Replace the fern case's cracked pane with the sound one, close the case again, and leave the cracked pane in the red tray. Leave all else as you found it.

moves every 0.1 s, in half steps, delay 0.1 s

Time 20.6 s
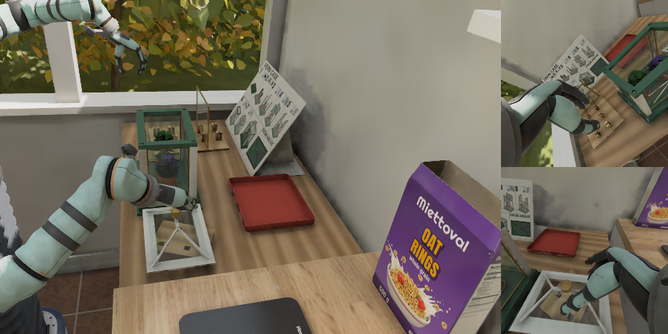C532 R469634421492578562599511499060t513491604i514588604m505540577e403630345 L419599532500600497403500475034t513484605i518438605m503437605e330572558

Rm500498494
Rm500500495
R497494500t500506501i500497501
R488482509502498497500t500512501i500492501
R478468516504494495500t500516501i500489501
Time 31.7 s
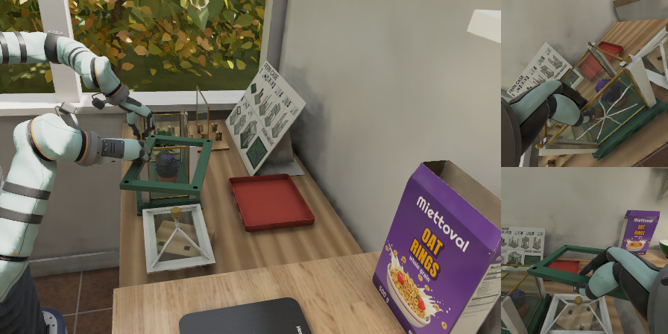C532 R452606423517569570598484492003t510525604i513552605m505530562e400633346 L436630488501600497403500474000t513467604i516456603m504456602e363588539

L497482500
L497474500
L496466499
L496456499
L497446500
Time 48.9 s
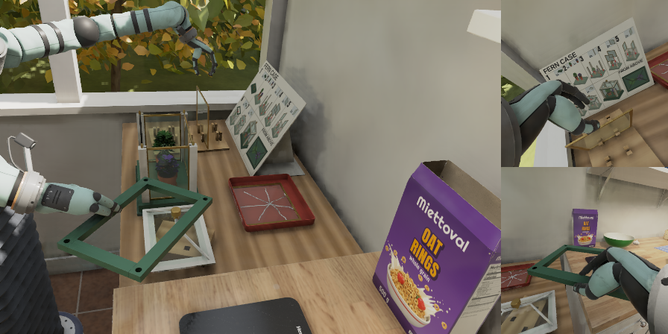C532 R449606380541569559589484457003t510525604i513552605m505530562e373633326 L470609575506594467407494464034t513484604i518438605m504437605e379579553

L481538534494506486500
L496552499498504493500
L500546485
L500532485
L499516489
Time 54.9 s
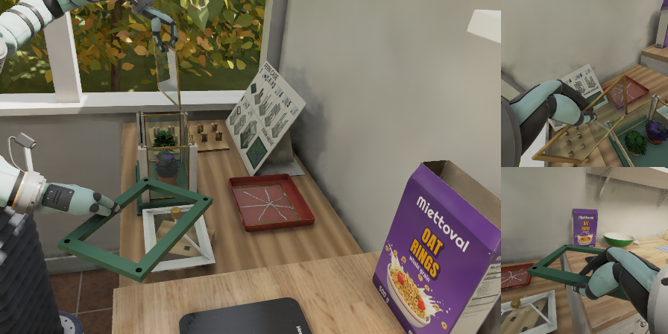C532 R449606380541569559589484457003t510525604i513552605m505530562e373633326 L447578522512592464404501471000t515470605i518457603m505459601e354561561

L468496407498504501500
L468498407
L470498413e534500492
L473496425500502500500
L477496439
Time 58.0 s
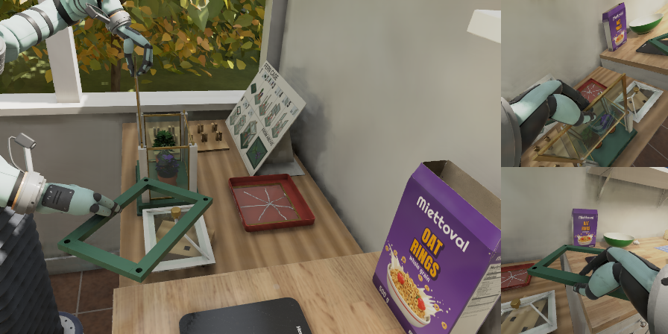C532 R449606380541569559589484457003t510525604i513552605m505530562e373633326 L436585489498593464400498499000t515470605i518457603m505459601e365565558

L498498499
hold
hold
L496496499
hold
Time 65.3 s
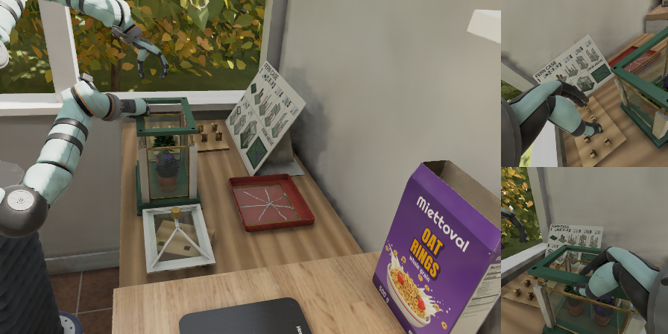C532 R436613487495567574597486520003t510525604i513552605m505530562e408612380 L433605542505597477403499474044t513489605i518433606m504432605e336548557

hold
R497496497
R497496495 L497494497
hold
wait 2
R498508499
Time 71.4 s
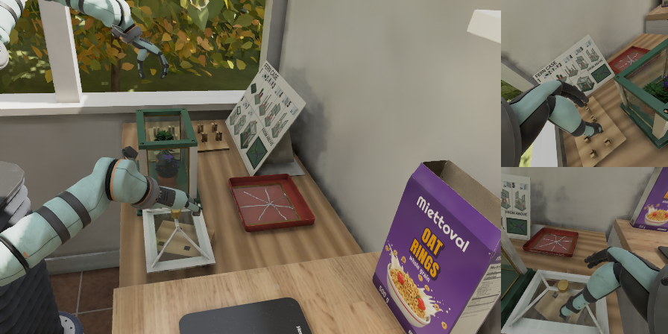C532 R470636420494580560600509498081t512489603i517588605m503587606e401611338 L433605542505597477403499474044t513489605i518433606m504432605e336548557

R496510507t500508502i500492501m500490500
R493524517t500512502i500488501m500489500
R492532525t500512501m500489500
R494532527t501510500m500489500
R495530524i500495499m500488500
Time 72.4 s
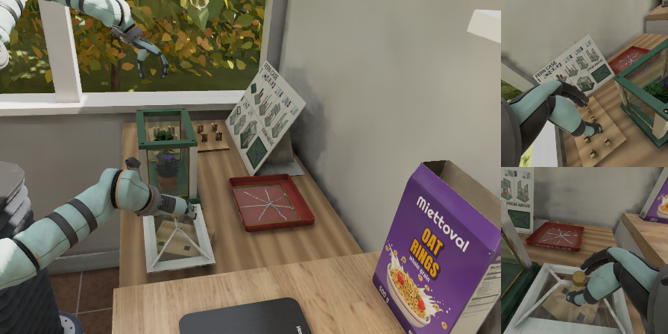C532 R469647428494580560600509498043t513510604i517566605m503565605e401617345 L433605542505597477403499474044t513489605i518433606m504432605e336548557

Rt500503500
Rt500504500i500494500m500494500
Rt501513500i501494501m500494501
Rt501512500i501494501m500494501
Rt501512500i501494500m500493500
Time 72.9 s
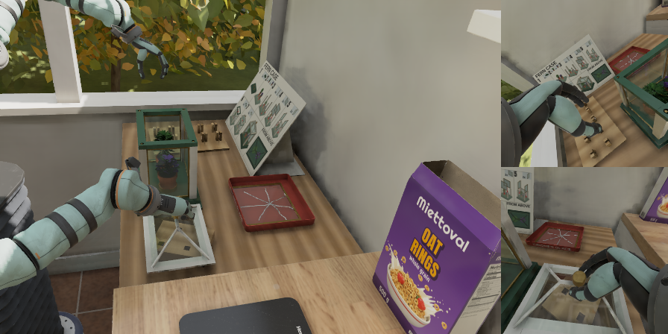C532 R469647428494580560600509498026t513519605i518558606m503558606e401617345 L433605542505597477403499474044t513489605i518433606m504432605e336548557

Rt501507500i500493500m500492499
Rt501513499i500493500
Rt501517496m500492498
Rt501519495i499491498m500491497
Ri499490497
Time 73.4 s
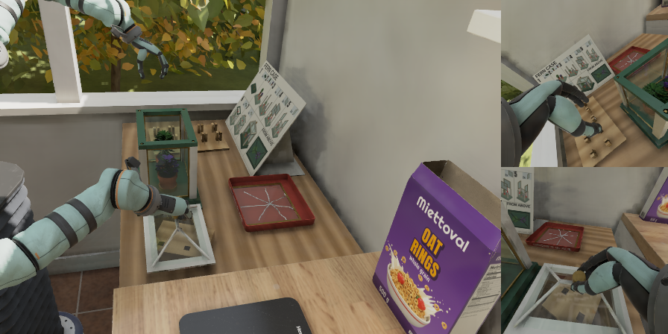C532 R469647428494580560600509498016t514526606i519556607m503552606e401617345 L433605542505597477403499474044t513489605i518433606m504432605e336548557

Rt500518495
Rm501493498
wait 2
R498480499
R498462499
R499446496
R499432491 L497496497
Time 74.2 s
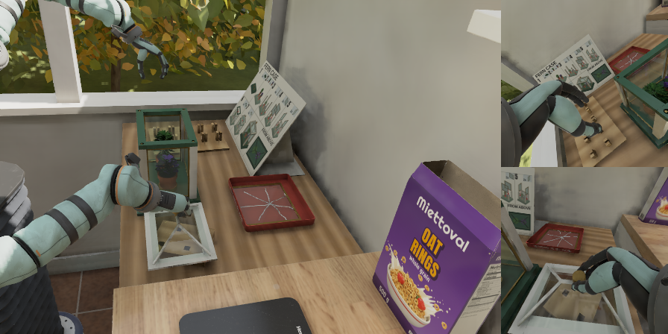C532 R469643428494580559600509498015t513526606i519556607m503551607e402616344 L434605542505597477403499474044t513489605i518433606m504432605e336548557

R500418487
R500406485
R502402486
R502402486
R500400485
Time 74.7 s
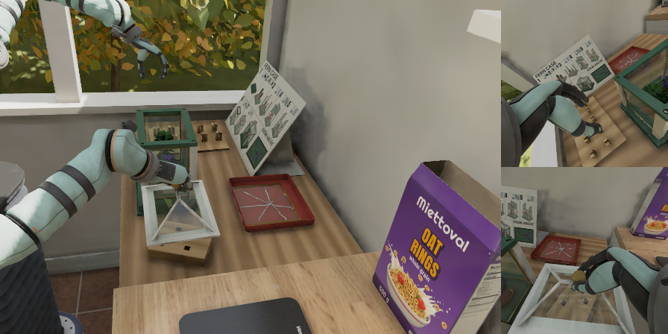C532 R470621426494580559600509498015t513526606i519556607m503551607e406604341 L434605542505597477403499474044t513489605i518433606m504432605e336548557

R500400485
R499402491
R497406503
R486432540
R475462576
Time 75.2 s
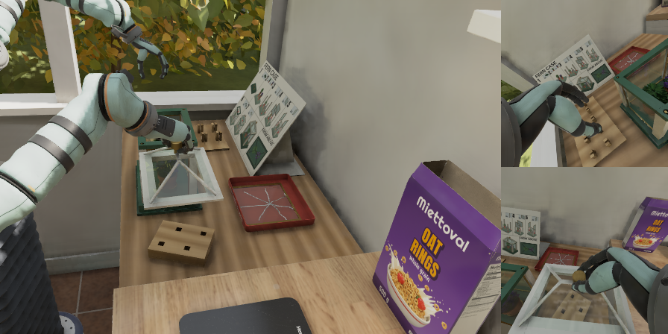C532 R470595424494580560600509498015t513526606i519556607m503551607e409588342 L434605542505597477403499474044t513489605i518433606m504432605e336548557

R471482594
R470492598
R470494598
R469494595
R469494595
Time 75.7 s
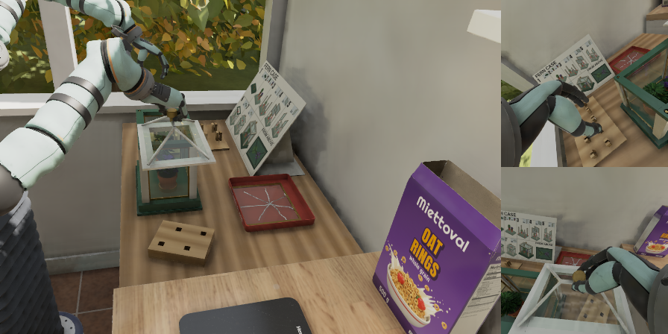C532 R463591450494580559600509498015t513527606i519556607m503551607e415582359 L434605542505597477403499474044t513489605i518433606m504432605e336548557

R469496595
R468496597
R468494597501502498500
R470494591
R473498582
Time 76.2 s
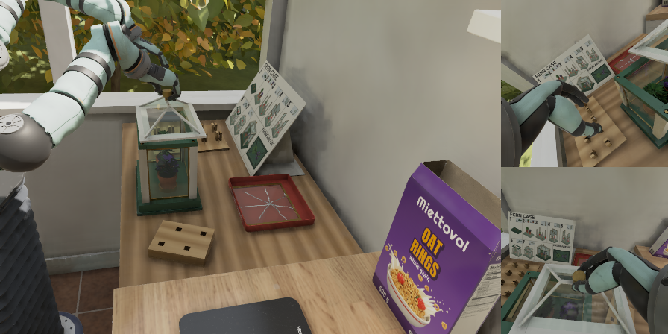C532 R455591478494580559600509498015t513527606i519556607m503551607e415577383 L434605542505597477403499474044t513489605i518433606m504432605e336548557

R481508555
R490516526
R496510505
hold
R497496495 L497496497
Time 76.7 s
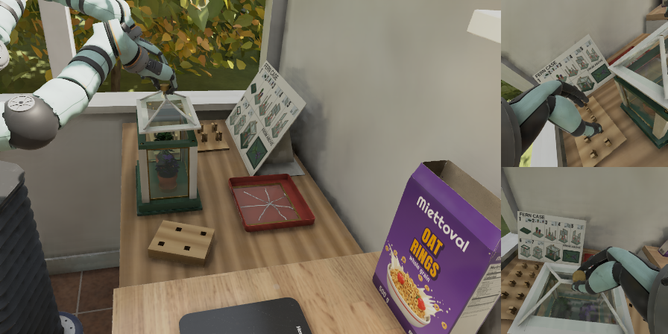C532 R452594491495580559600509498015t513527606i519556607m503551607e412577395 L434605542505597477403499474044t513489605i518433606m504432605e336548557

hold
R497496497502500501500
R497504497504502507500
R495512496507502512500
R495514496506502514500
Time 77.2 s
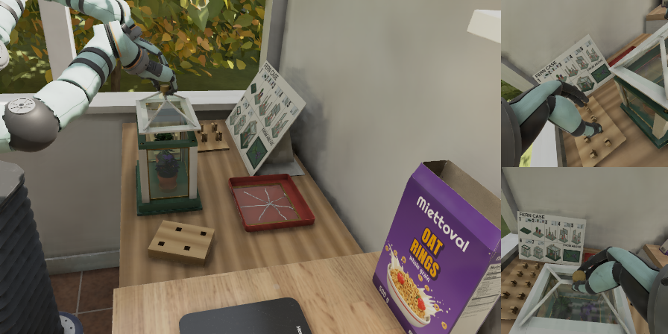C532 R452595491493579560599511497015t513527606i519556607m503551607e413578395 L433605542505597477403499474044t513489605i518433606m504432605e336548557

R497514497504502514500
R497512497504502507500
R497508497
R505504491
R512500487
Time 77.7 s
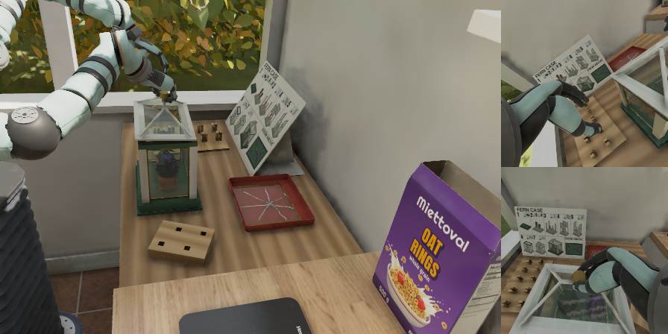C532 R451599491487576564598520496015t513527606i519556607m503551607e413581395 L434605542505597477403499474044t513489605i518433606m504432605e336548557

R510496488
R502496494499500498500
R497500497499500496500
R492504498498500493500
R490504499499500491500
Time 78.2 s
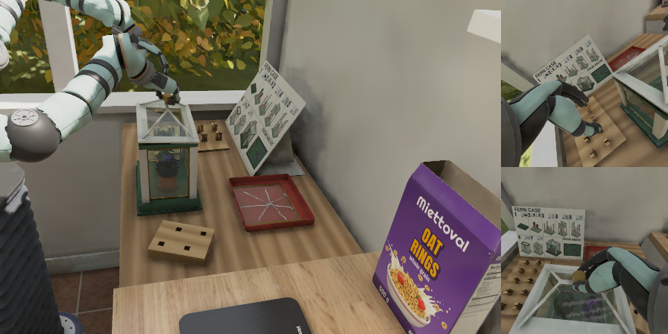C532 R453600490488576563598519496015t513526606i519556607m503551607e413582394 L433605542505597477403499474044t513489605i518433606m504432605e336548557

R490504499499500491500
R490502499
R489498501
R492498500
hold
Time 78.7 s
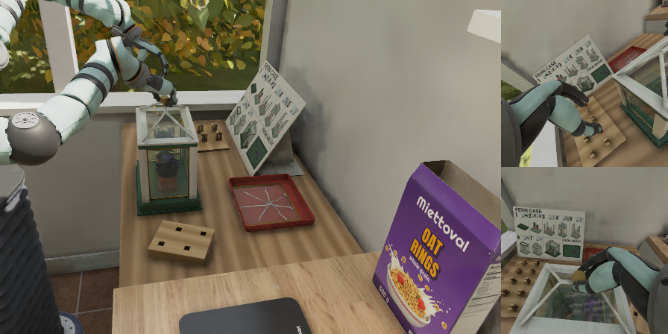C532 R451602491492578562599513496015t513526606i519556607m503551607e413583393 L433605542505597477403499474044t513489605i518433606m504432605e336548557

hold
Rt499503498i499492498m500495498
Rt500501499i500497499m500498499
R497496497t500499500i500501500m500501500
Ri500502500m500502500
R497494497t500499500i500503500m500503500
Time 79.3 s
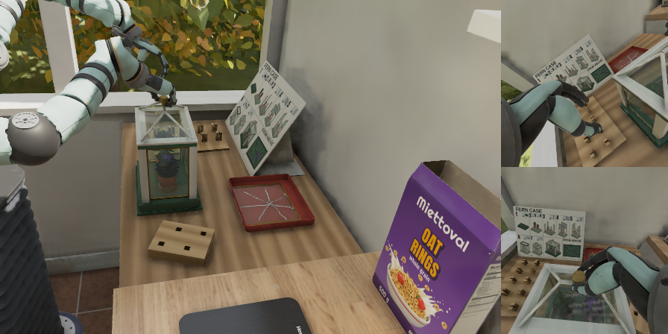C532 R451602491492578562599513496018t513524606i519557607m503552607e413583393 L434605542505597477403499474044t513489605i518433606m504432605e336548557

R497490495i500503500m500503500
R500478487t500495499i500505499m500506499
R501466477t500492499i499506499m501510498
R500456466t500489499i499509499m501513498
R498450460t500486499i499512499m501514499
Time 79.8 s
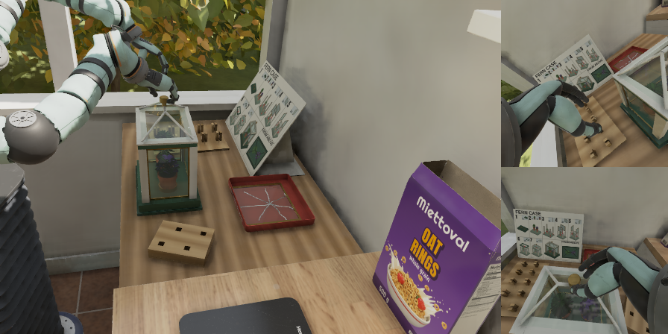C532 R451597487492578562599513496030t513519605i519563606m503560606e414581391 L433605542505597477403499474044t513489605i518433606m504432605e336548557

R495450448t500485499i499513499m500514499
R490454438i499508500m500509500
R485458433t500494500i500503500
R482462430
R480462429
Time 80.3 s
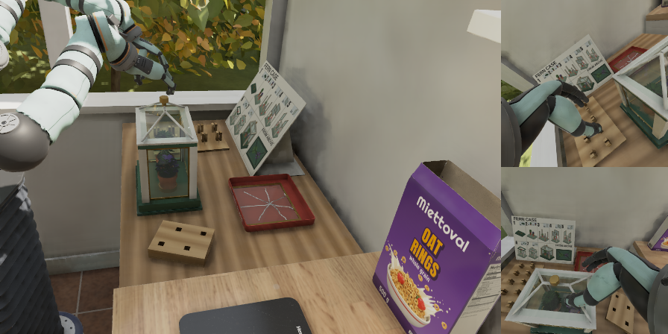C532 R449585472493577563599513496060t513503604i518576606m503576605e416576378 L433605542505597477403499474044t513489605i518433606m504432605e336548557

R481464432
R485472445
R488480463
R493488481
R496494493
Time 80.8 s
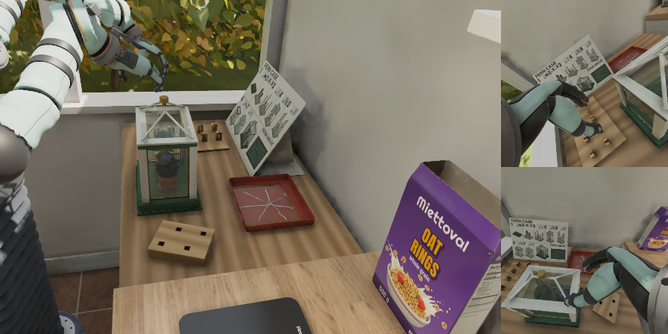C532 R446578458493578563599513496060t513503605i518575606m503576605e416573364 L433605542505597477403499474044t513489605i518433606m504432605e336548557

hold
hold
hold
hold
hold
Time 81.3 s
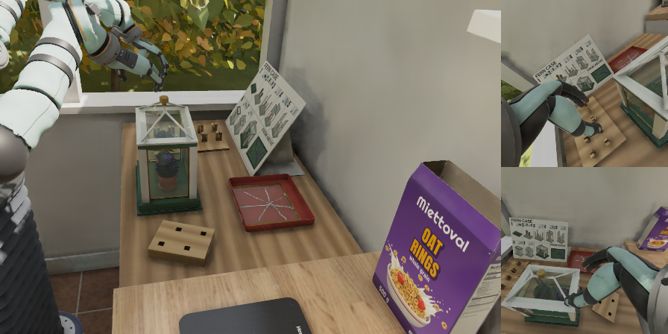C532 R446578458492578562599513496060t513503605i518575606m503576605e416572364 L433605542505597477403499474044t513489605i518433606m504432605e336548557

hold
hold
hold
hold
hold
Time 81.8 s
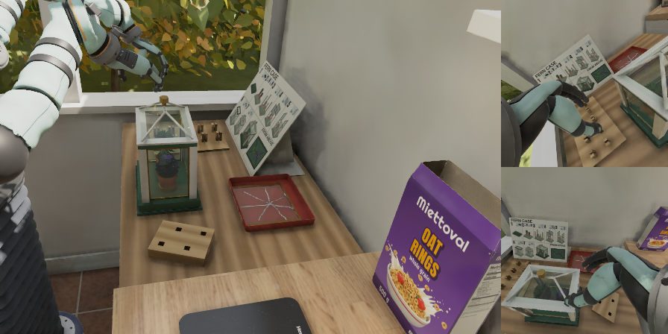C532 R446578458492578562599513496060t513503605i518575606m503576605e416572364 L433605542505597477403499474044t513489605i518433606m504432605e336548557

done
